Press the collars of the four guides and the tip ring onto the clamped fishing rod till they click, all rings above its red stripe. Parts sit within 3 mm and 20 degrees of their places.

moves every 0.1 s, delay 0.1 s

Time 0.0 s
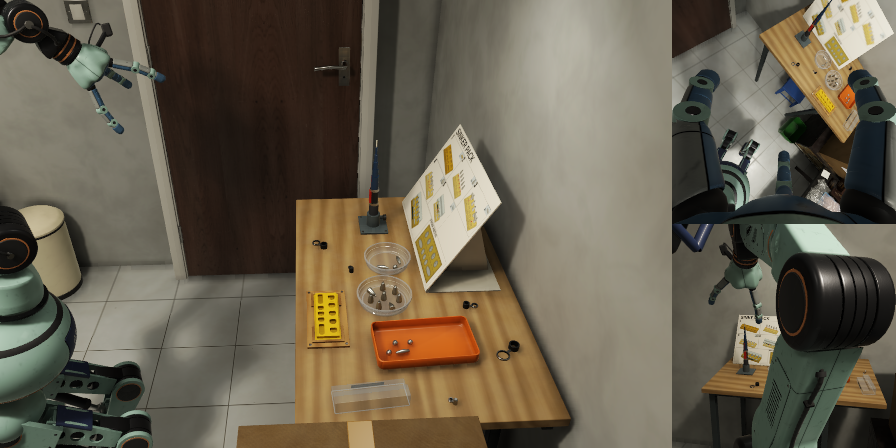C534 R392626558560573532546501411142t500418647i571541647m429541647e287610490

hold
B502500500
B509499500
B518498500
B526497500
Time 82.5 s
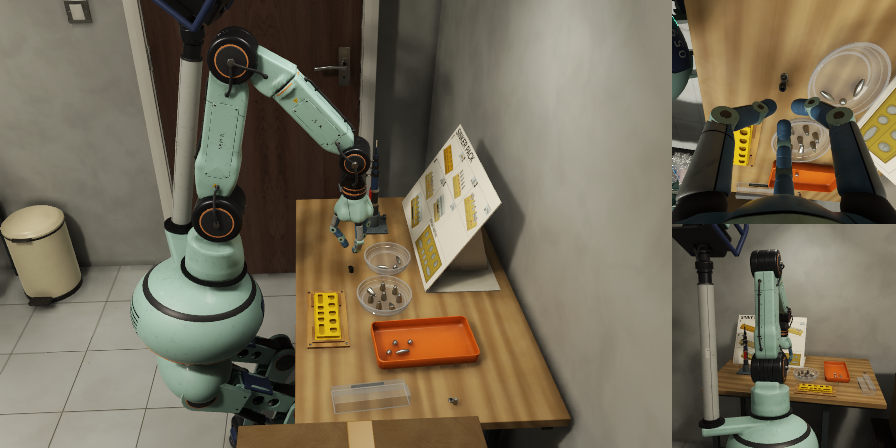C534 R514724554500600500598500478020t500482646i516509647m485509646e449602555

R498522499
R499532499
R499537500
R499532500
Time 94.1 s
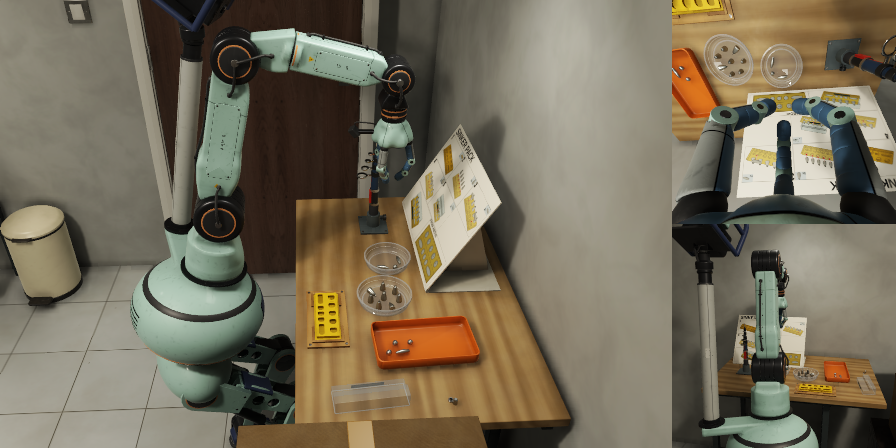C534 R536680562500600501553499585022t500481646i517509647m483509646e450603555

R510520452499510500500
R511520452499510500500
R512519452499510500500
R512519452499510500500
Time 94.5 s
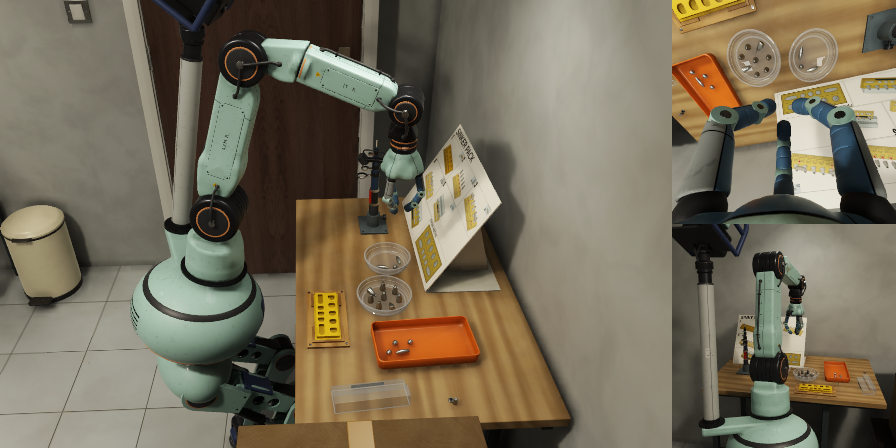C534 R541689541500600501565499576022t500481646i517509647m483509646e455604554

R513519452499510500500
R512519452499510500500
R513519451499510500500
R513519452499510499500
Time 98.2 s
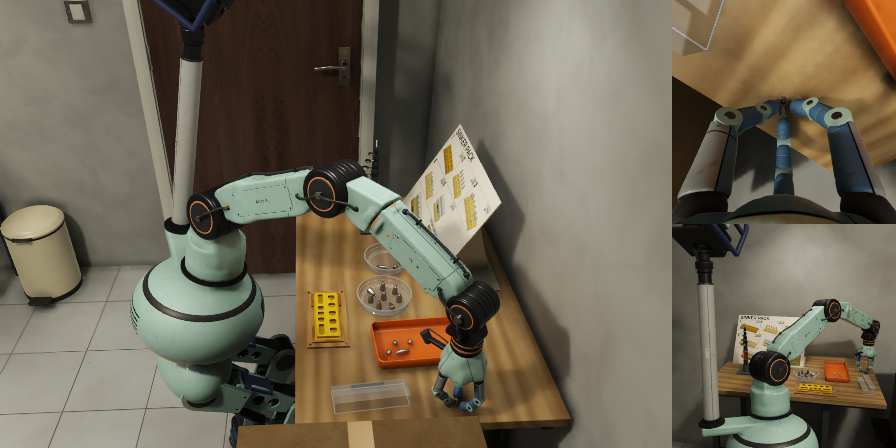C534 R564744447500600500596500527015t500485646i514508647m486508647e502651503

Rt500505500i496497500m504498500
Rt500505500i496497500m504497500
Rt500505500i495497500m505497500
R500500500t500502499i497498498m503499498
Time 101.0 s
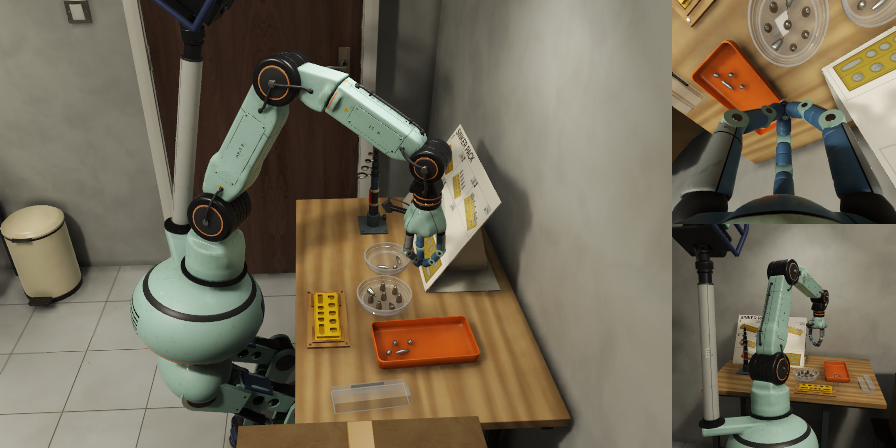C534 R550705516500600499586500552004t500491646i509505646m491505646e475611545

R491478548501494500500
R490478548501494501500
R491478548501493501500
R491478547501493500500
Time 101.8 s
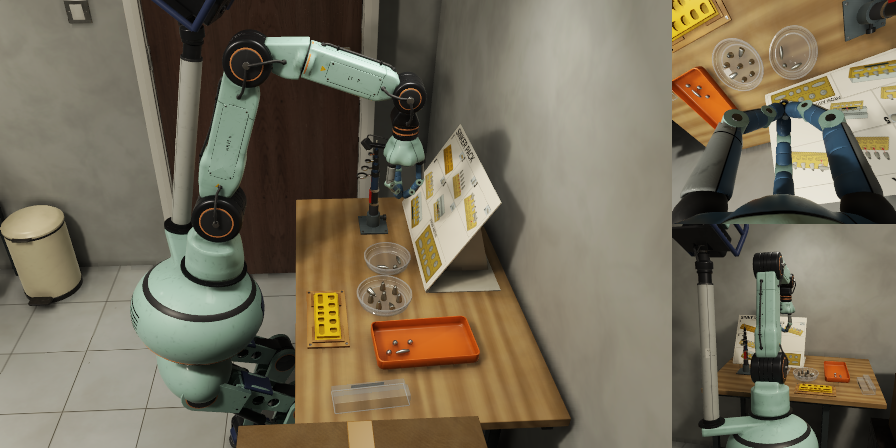C534 R542685558500600499574500567004t500491646i509505646m491505646e456604555

R491478547501494500500
R492477548501494501500
R492478548501494501500
R491479548501495500500
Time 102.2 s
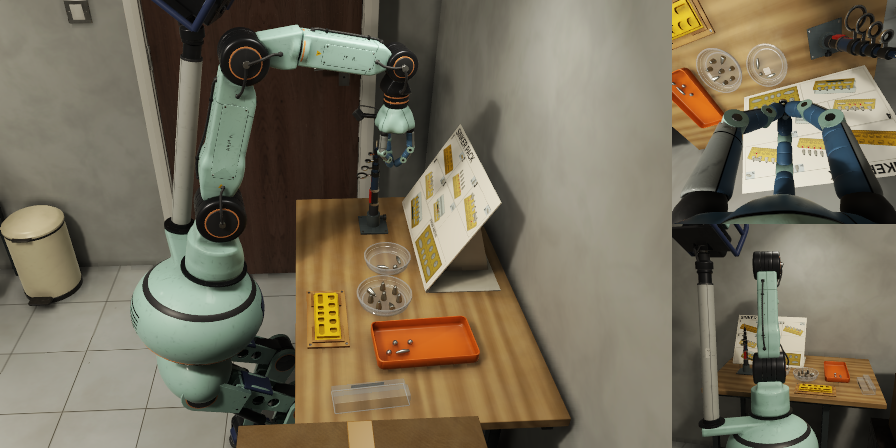C534 R538675579500600499568500574004t500491646i510504646m492506646e453603556

R491479549501495500500i487494492m510494494
R492482548501495501500
R493489543501496501500
R494495536501496500500
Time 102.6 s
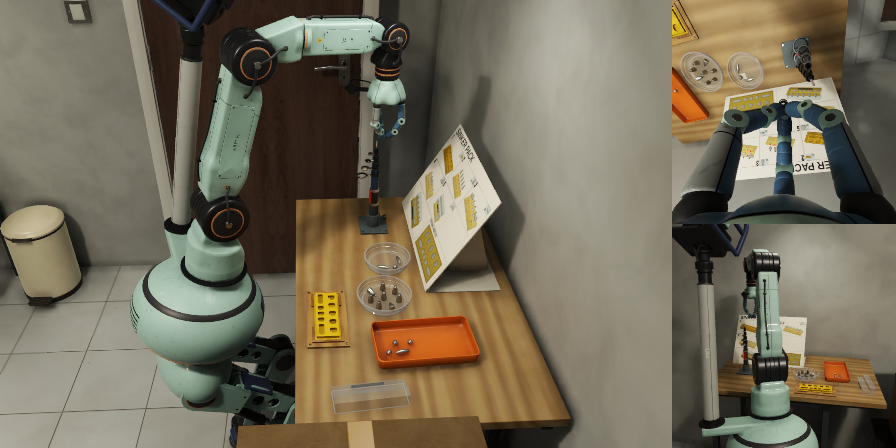C534 R534667600500600499562500579004t500491646i510505646m492506646e456604558

R496505521
R499512508
R500510501
hold
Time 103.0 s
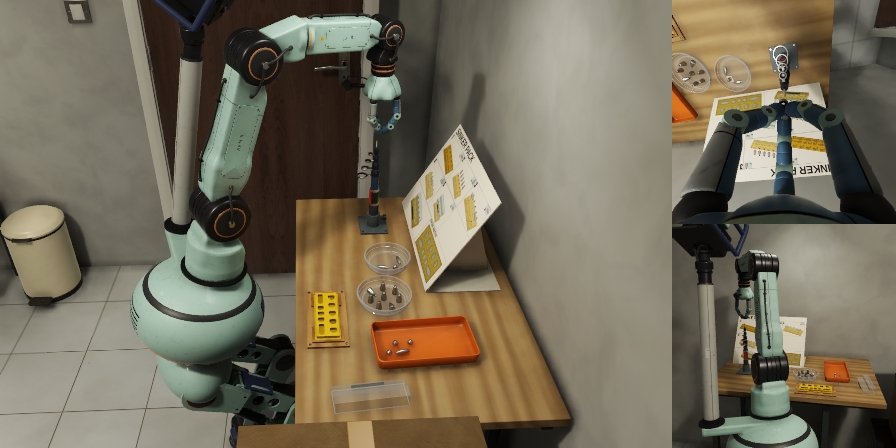C534 R532670608500600500560500580004t500491646i509505646m492505646e458605561

hold
hold
R500501500
R499502500500501500500
R498503500500502500500
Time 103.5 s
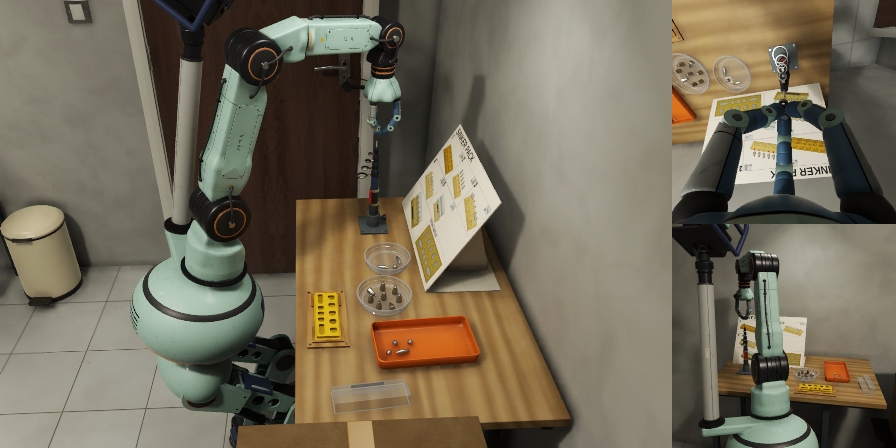C534 R532670608500600500560500580004t500491646i509505646m492505646e458605561

R498504500
R498504500500501500500t501508496i487495493m510493494
R498504500500502500500
R498504500
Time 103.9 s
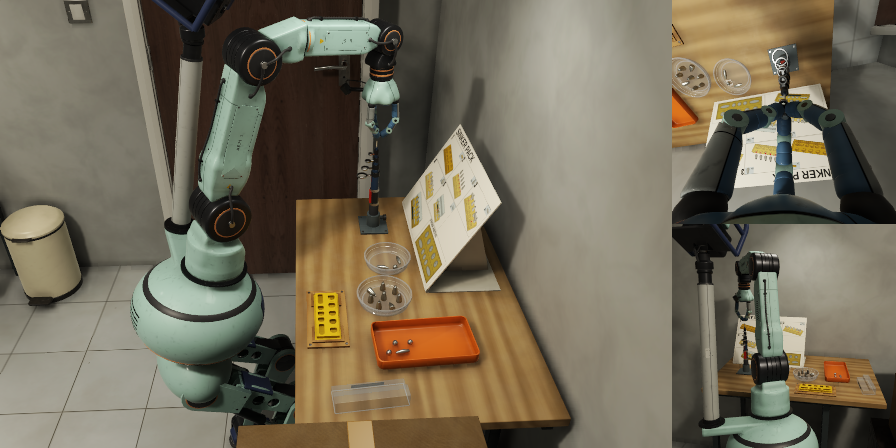C534 R531672608500600500561500579004t500491646i509505646m491505646e457605560

R498504500500501501500
R498504500500501501500
R499505500500501500500
R500504500t501508496i488492493m511496494
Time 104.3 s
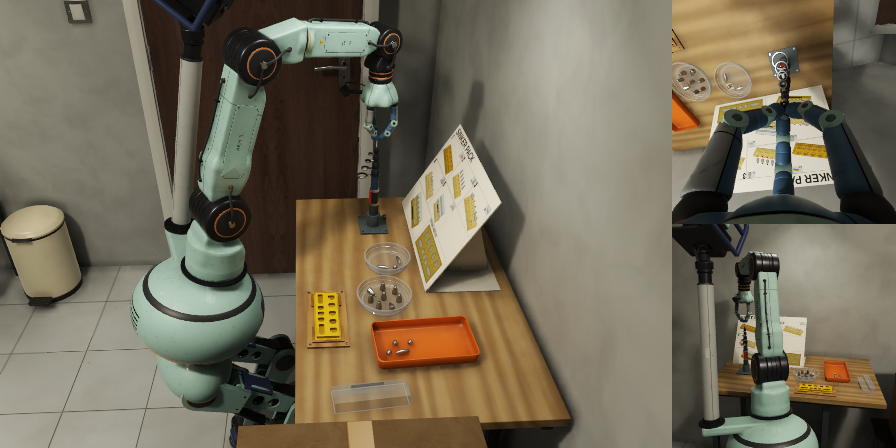C534 R530674608500600500563500577004t500491646i509506646m491504646e457605560

R500503500
R500503500
R500503500
R500504500
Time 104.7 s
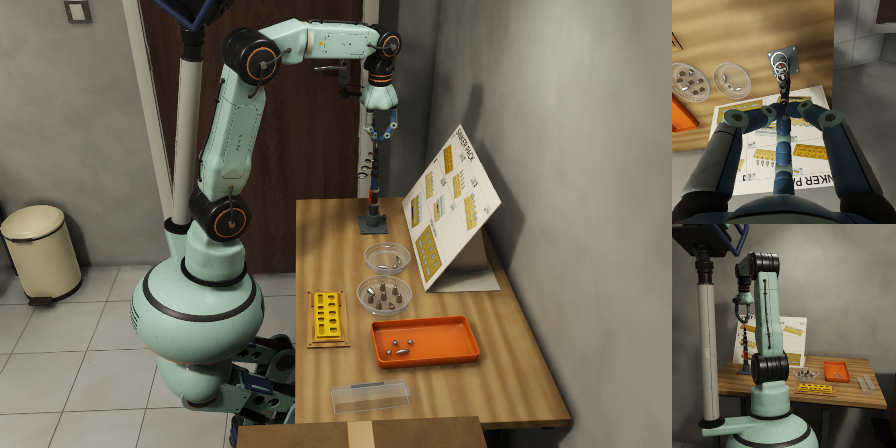C534 R530675608500600500564500577004t500491646i509505646m491505646e457605560

R500506500
R500505500
hold
hold
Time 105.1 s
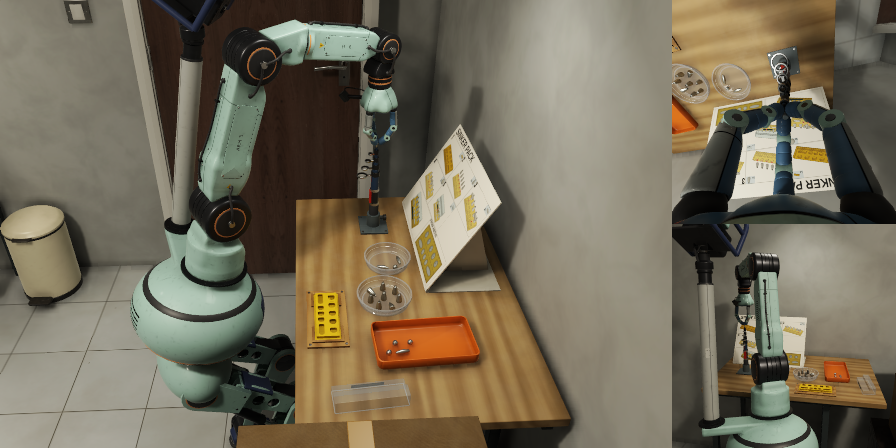C534 R530677608500600500563500577004t500491646i509505646m491505646e457605560

hold
Rt501513493i481489487m517492489
Rt501518490i476486482m522489484
R500501499t501518489i475486481m523489483
R501502500t501517490m522489484
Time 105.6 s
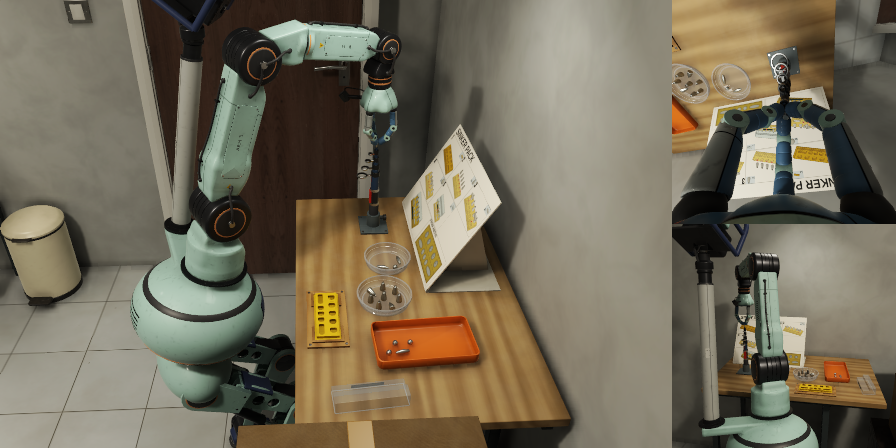C534 R530677608500600500563500577003t500492646i509505646m492504646e457605560

R501502500t501517490
R500502500t501517490
R500503500t501517490
R500504500t501517490
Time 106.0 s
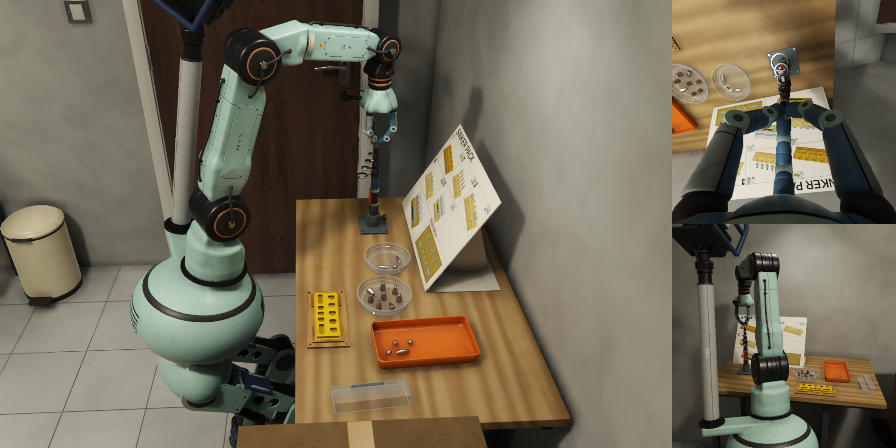C534 R530678608500600500563500577002t500493645i509505646m492504645e457605560

R500505500t501517490m522490485
R501506500t501517490
R501507500t501517490
R500508500t501517489i475485481
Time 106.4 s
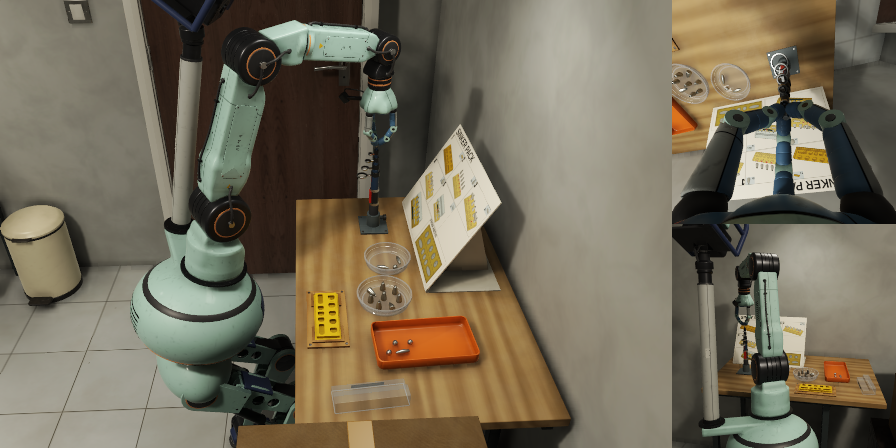C534 R530678608500600500563500577002t500493645i509506646m492504645e457605560

R501508500t501517489m521491485
R501510500t502517490
R501500500t502516490m521491486
Rt500517489i476486482m521488484
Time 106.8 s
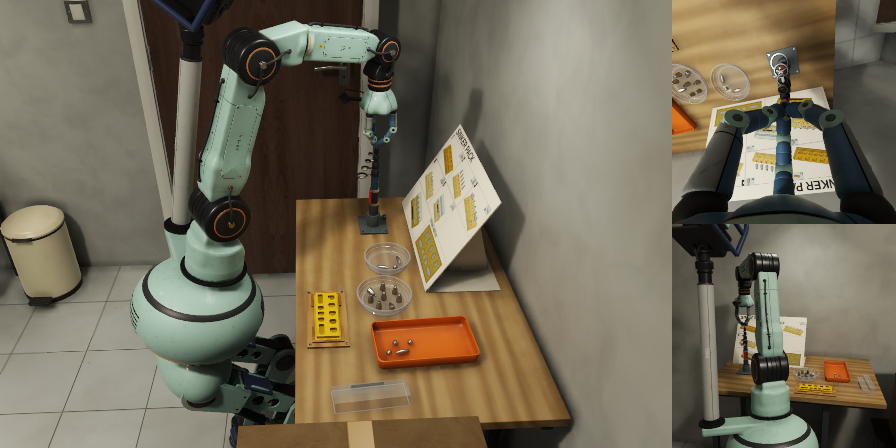C534 R530678608500600500563499577002t500493645i509506646m493504644e457605560

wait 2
R500501500
hold
R500500500
R500498500
R500497500
hold
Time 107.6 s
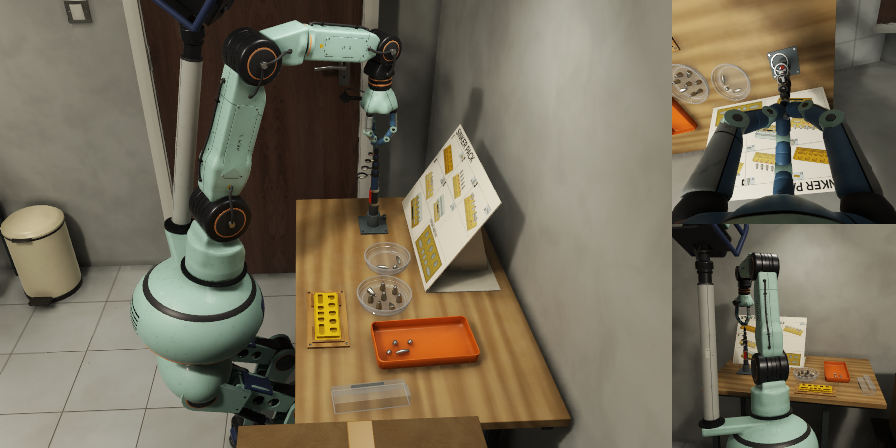C534 R530678608500600500563500577002t500492645i509506646m493503645e457605560

hold
R500499500t500509495i487492492m512494493
R500500500t500501500i499500500m501500500
R500499500t500498500i502501500m498501500
R500497500t500496500i503502500m497502500
R499489500501500499500t500489500i508505500m491505500
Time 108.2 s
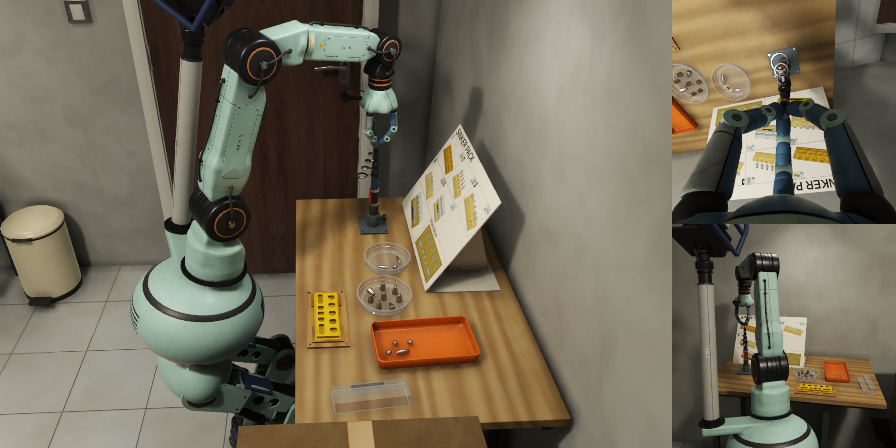C534 R530678608500600500563500577007t500490646i512507647m491504646e457605560

R498480499502500496500t500475500i519511499m478514500
R493478495505500492500t500470501i527515500m471518501
R487480492507500487500t500468500i528516500m471518501
R483482490509500485500t500479500
